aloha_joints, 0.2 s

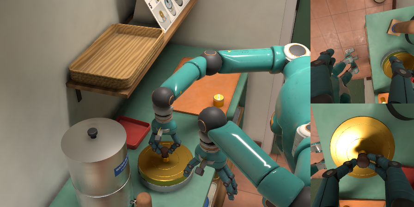R joints 123 19 -72 61 -90 94 -107, 550 102 113, 1 0 -100, 100 -9 1, 22, tips 0 -19 145, 12 20 146, -12 19 146. L joints 122 108 -68 124 -65 99 24, 384 338 227, 0 0 -100, 92 -40 0, 126, tips 0 75 145, 12 -74 147, -12 -74 147. Torso joints 344. Camera 372 1082 1087, 16 -78 -61, -99 -16 -6
[2.124, 1.877, -1.187, 2.167, -1.128, 1.736, 0.417, 1.00, 0.000, 0.075, 0.145, 0.012, -0.074, 0.147, -0.012, -0.074, 0.147, 2.153, 0.334, -1.250, 1.056, -1.565, 1.647, -1.862, 0.17, 0.000, -0.019, 0.145, 0.012, 0.020, 0.146, -0.012, 0.019, 0.146, 0.344]

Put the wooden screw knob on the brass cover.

[2.125, 1.876, -1.187, 2.167, -1.128, 1.737, 0.419, 1.00, 0.000, 0.075, 0.145, 0.012, -0.074, 0.147, -0.012, -0.074, 0.147, 2.152, 0.335, -1.252, 1.055, -1.565, 1.647, -1.359, 0.06, 0.000, 0.001, 0.137, 0.012, 0.004, 0.141, -0.012, 0.004, 0.141, 0.344]
